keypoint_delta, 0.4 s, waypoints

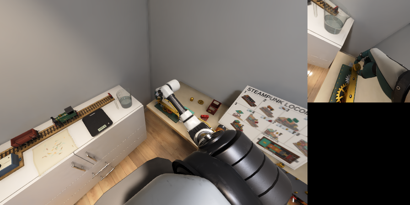R 43 607 579, -1 100 0, -56 -1 83, 2, tips 3 36 124, 27 62 125, 6 45 69, -10 42 61, -21 40 55. Base. Head -34 48. Camera 677, 0 75 67, 100 0 0

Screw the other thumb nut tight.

R500500500498500504503500496t514508496i491492496m500500499r500500500l500500500 B500500500
